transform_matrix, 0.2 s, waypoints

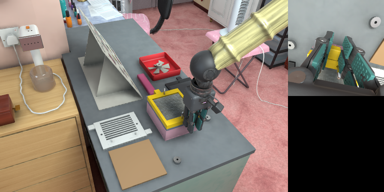R 612 -140 89, 1 1 -100, 37 93 1, 21. Base. Camera 331 394 705, 52 -55 -65, -71 -70 2
matrix: -0.928 0.373 0.005 0.612 0.373 0.928 0.006 -0.140 -0.002 0.008 -1.000 0.089; gripper: 0.021
base: 0.000 0.000 0.000

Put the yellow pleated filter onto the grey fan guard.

matrix: -0.934 0.357 0.005 0.612 0.357 0.934 0.006 -0.140 -0.002 0.008 -1.000 0.088; gripper: 0.034
base: -0.001 0.000 0.000
